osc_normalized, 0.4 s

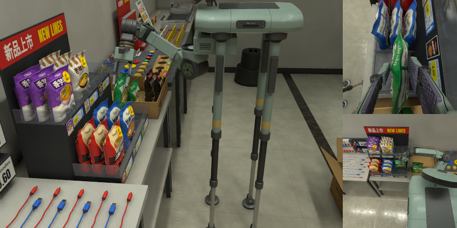R 527 301 1047, 10 50 -86, 99 0 12, 39. Base. Camera 122 1597 1568, 13 -88 -46, -99 -13 -3

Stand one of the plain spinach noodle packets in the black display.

[0.069, -0.003, -0.250, 0.002, -0.015, 0.014, 0.40, 0.000, 0.000, 0.000]
